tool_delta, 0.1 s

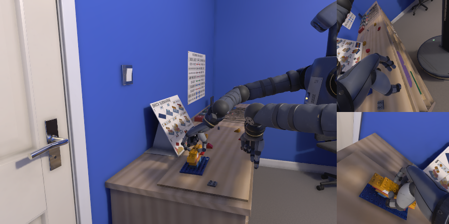R 107 360 968, -2 100 -6, -95 0 30, 16, tips 17 25 107, 17 67 108, 7 45 63, -10 43 56, -22 42 51. L 314 339 810, 0 100 0, -28 0 -96, 46, tips 15 -16 124, 23 -77 126, 6 -77 125, -10 -41 66, -22 -39 59. Base. Camera 440, 0 18 98, 100 1 0

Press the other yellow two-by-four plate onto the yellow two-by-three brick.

R499499500500500500485t501500500i500499500m500500500r500500500l500500500 L500500500500500500501t500500500i501500500m500500500r500500500l500500500 B500500500
